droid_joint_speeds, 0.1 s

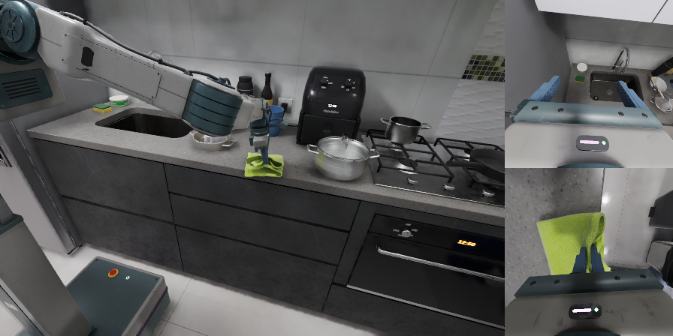R joints -17 75 93 61 -68 89, 427 -678 953, 12 -20 -97, -98 -16 -9, 8. L joints 33 137 125 118 -47 33, 426 389 1566, 82 0 -58, 0 -100 -1, 110. Torso joints 874. Camera -368 -835 1411, 82 22 -52, 28 -96 3

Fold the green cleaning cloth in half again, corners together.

[-0.13, 0.00, -0.02, -0.01, 0.14, 0.02, 0.95, 0.00, 0.03, 0.00, 0.02, 0.02, -0.01, 0.00, -0.001]
